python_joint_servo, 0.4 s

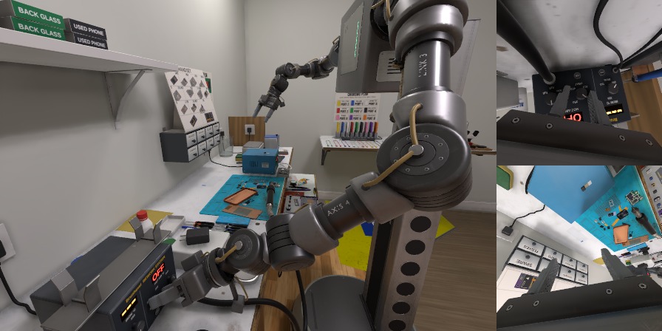R joints 39 80 -47 123 -53 -13 69, 466 -405 399, 48 30 -83, -74 64 -20, 80. L joints 8 43 -39 68 14 -11 34, 569 516 139, 86 13 -49, 6 93 35, 34. Torso joints 915. Base. Camera 329 843 528, 16 -94 -30, -99 -16 -3
right.servo_j([0.688, 1.398, -0.826, 2.146, -0.923, -0.227, 1.209])
right.gripper.move(0.080)
left.servo_j([0.147, 0.752, -0.677, 1.186, 0.242, -0.194, 0.588])
left.gripper.move(0.034)
torso.move(0.915)
base.move(0.000, 0.000, 0.000)

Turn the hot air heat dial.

right.servo_j([0.689, 1.396, -0.826, 2.145, -0.925, -0.228, 1.209])
left.servo_j([0.240, 0.768, -0.514, 0.878, -0.249, 0.376, 1.149])
